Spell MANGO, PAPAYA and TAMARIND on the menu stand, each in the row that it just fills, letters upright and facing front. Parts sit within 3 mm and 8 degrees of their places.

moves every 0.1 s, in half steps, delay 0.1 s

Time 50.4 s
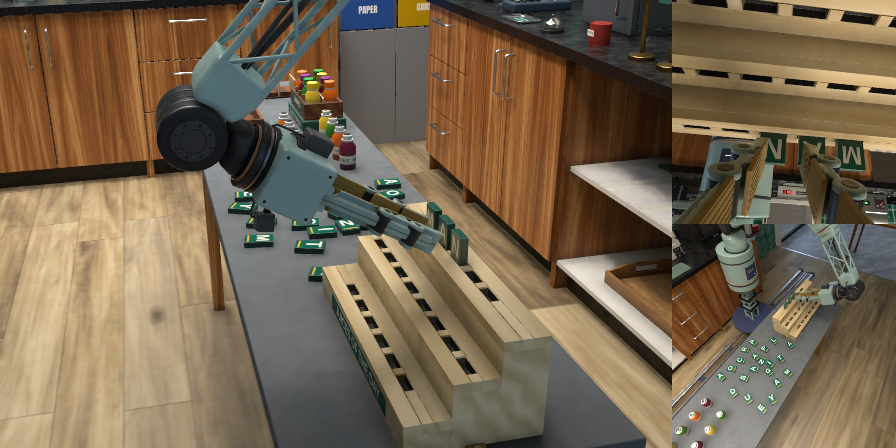C523 R525614515580554526475491596040e546489501

R472502574519490534500
R473506577518488536500
R473506577515486536500
R471508578515486536500
R471508583513486537500
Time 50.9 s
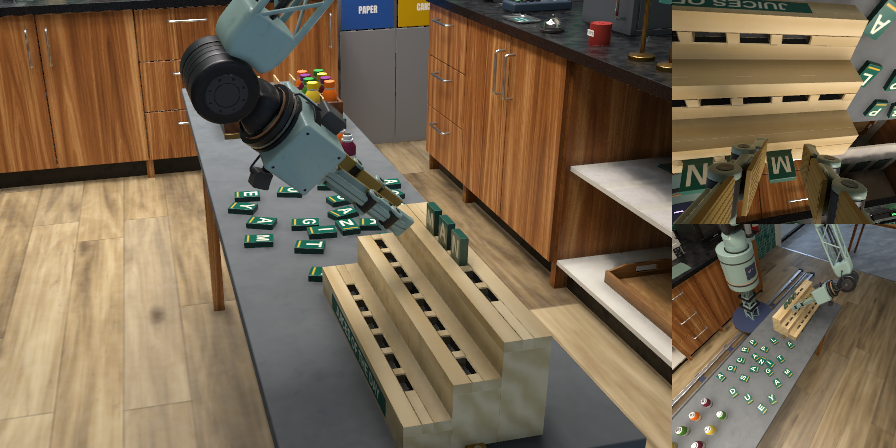C523 R518615535559570541474468591040e553473506

R469510585511486538500
R468512586509486539500
R467516585504486538500
R465518587501486538500
R465520587497488540500
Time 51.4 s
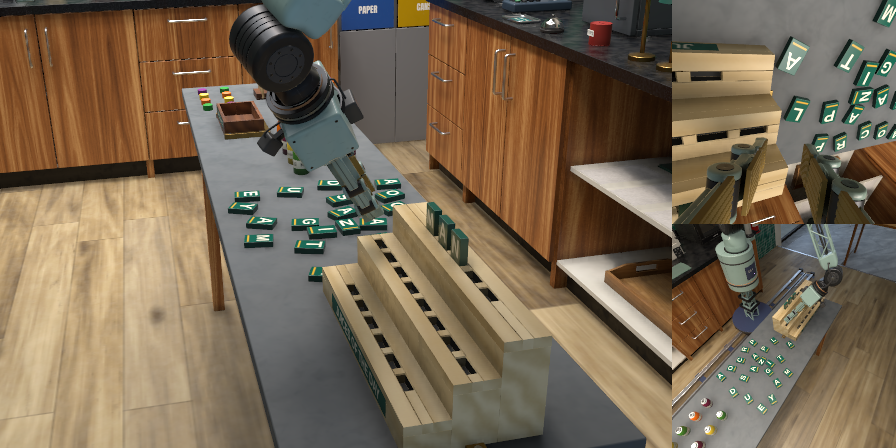C523 R509619558530581551477454586040e561460516

R465522587493488540500
R465524587490490537500
R465526584487492538500
R466530582485494536500
R467530581481494536500
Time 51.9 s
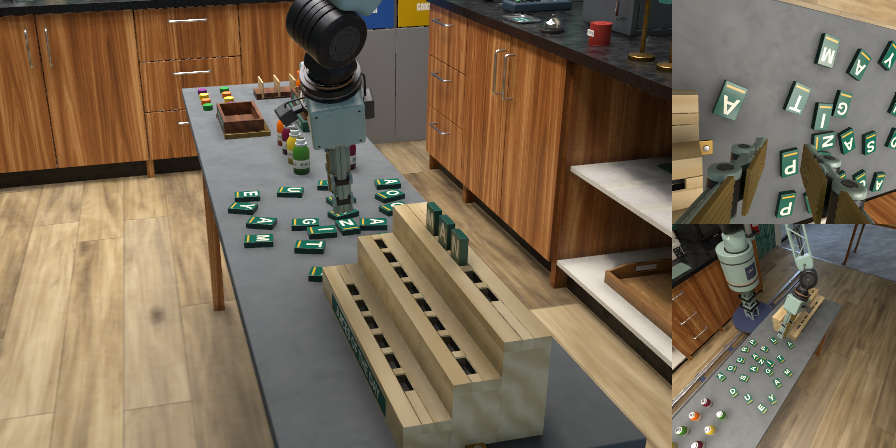C523 R499626581498589545487455588040e567453536

R466532579478496533500
R466532579476496532500
R465534577476498532500
R467534575473498532500
R466532572473496530500
